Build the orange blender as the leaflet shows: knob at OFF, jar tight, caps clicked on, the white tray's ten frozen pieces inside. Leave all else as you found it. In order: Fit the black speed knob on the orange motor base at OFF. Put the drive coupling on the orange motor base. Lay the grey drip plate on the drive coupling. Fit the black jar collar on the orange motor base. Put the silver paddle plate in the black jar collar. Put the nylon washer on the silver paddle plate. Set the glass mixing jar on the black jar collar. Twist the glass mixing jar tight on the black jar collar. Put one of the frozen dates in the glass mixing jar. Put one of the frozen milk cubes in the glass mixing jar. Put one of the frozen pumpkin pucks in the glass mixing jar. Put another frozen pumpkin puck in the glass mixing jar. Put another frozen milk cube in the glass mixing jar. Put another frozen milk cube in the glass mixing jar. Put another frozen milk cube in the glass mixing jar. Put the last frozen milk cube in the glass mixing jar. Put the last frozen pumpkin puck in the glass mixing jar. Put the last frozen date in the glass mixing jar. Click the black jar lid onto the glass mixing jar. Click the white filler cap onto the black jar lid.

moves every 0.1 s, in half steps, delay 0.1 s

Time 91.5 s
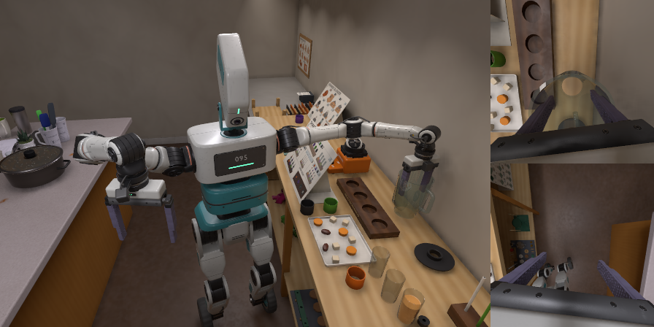C530 R427639400500600500400500509128e379598451 L667689510500600500598500522090e612636559

L460464462500428500500
L458462461500428500500
L457464463500428500500
L458464461498428499500
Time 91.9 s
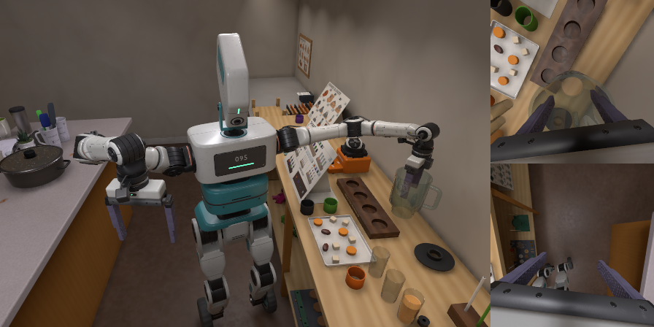C530 R427639400500600500400500509128e379598451 L659682502500600500574500567090e613634557

L458464461499428497500
L458464461500428500500e499476485
L460464462500428500500
L460462462498428499500
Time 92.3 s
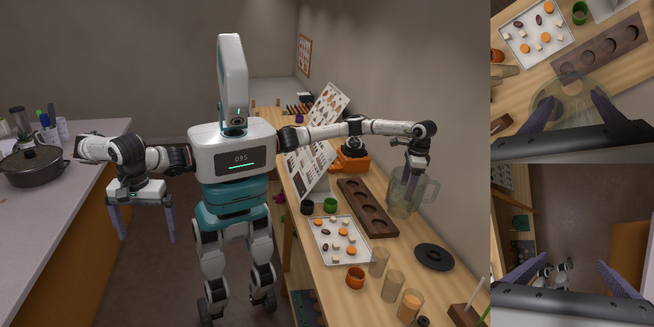C530 R427639400499600500400500509128e379598451 L649675492500600501521499598090e613631554

L457464463498428499500
L459464464500428500500
L459464464500428500500
L460464462501430498500
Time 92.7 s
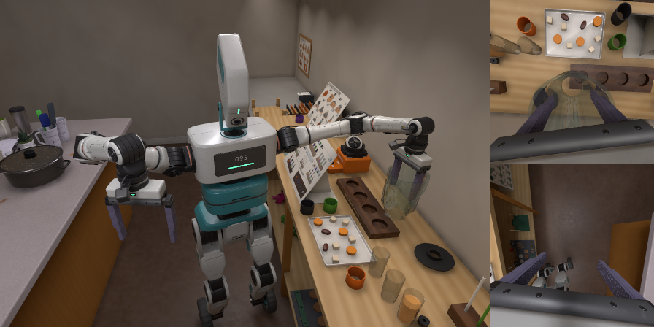C530 R427639400500600500400500509128e379598451 L640668484500600501467499594090e613626549

L461466464501434498500e496470473
L467470471500444500500e495470477
L474474477498454499500
L482482484500468500500
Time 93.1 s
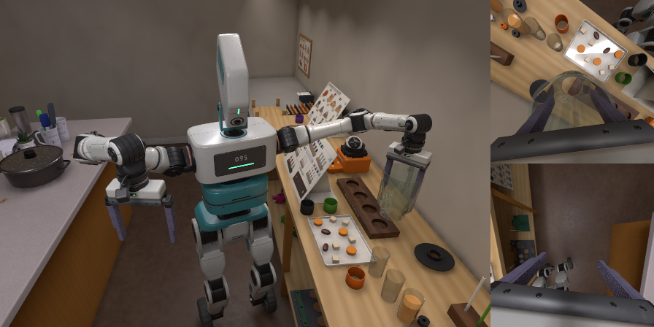C530 R427639400500600500400500509128e379598451 L632662476500600501426499567090e613620544

L489488490500480500500
L493492496
hold
hold
